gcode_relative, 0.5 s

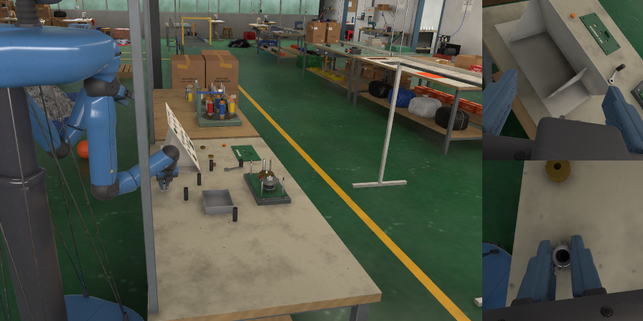R 439 -220 835, 39 39 -84, 71 -71 0, 20. L 580 5 1158, 77 -33 -54, -22 -94 25, 94. Base. Camera -1026 -1068 1621, 88 29 -37, 32 -95 3

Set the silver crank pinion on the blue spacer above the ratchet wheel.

T1 G91 G1 X28.9 Y-53.6 Z47.7 A-0.6 B1.9 C-7.6 S0.0
